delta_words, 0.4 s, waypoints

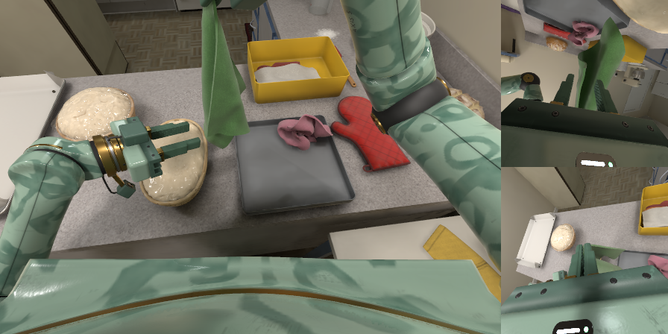R -55 134 348, -52 62 59, 84 26 47, 3. L -124 336 266, 79 30 54, -56 1 83, 38. Base. Head 0 60. Camera 549, 0 87 50, 100 0 0

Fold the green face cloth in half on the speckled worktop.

R right 0 tipaway 0 close 3 L right 6 down 2 away 4 B500500500
